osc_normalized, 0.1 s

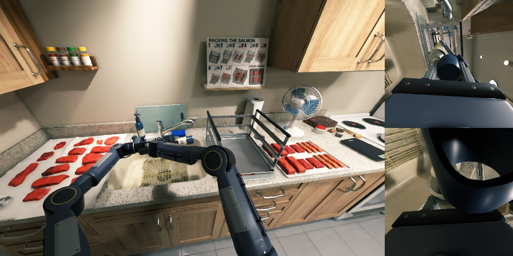R 706 -10 297, 74 -47 -48, 59 13 79, 53. L 678 103 332, 11 -99 7, -20 5 98, 50. Base. Head -8 32. Camera 64 -11 808, 84 -12 -53, -14 -99 0

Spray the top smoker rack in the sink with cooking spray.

[0.013, -0.021, 0.019, -0.032, -0.038, -0.015, 0.22, 0.014, -0.012, 0.002, -0.031, -0.039, -0.010, 0.27, 0.000, 0.000, 0.000, 0.000, 0.000]
